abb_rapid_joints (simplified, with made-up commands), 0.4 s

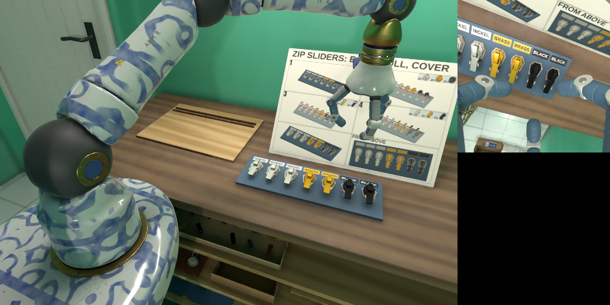R joints 10 56 -69 71 52 84 27, 461 -386 167, 0 -1 -100, -18 -98 1, 56, tips 0 -35 137, 31 18 137, -31 18 137. Torso joints 515. Base. Camera -166 -344 496, 76 33 -57, 39 -92 -2
MoveAbsJ [9.9,56.5,-69.0,71.4,51.5,83.5,27.3], v10, fine, tool0;
g_MoveTo 55.6;
Set_thumb [0.0,-35.5,136.8];
Set_index [31.1,18.1,137.0];
Set_middle [-31.1,18.0,137.4];
Set_torso [515.4];
Set_base [0.0,0.0,0.0];

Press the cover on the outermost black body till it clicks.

MoveAbsJ [4.9,53.1,-71.5,71.8,49.3,86.6,34.7], v150, fine, tool0;
g_MoveTo 56.2;
Set_thumb [0.0,-36.6,137.8];
Set_index [31.2,18.0,137.0];
Set_middle [-31.4,18.2,137.5];
